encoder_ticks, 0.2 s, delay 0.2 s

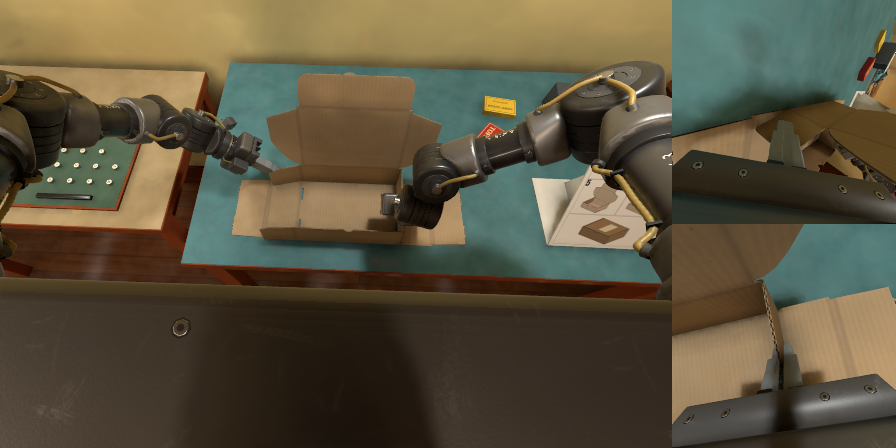R joints 71 16 -125 100 -46 -53 -12, 485 -142 28, 48 -1 -87, -1 -100 0, 2. L joints 69 30 -122 63 -10 37 -40, 557 172 49, -2 -74 -67, -1 -67 74, 0. Torso joints 874. Base. Camera 108 2 747, 40 1 -92, 3 -100 0
2859,2231,621,3182,1530,1449,1906,2,2831,2389,657,2765,1934,2467,1589,0,874,0,0,2048

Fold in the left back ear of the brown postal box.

2855,2232,611,3182,1552,1433,1896,0,2759,2473,693,3085,2086,2033,1551,0,874,0,0,2048
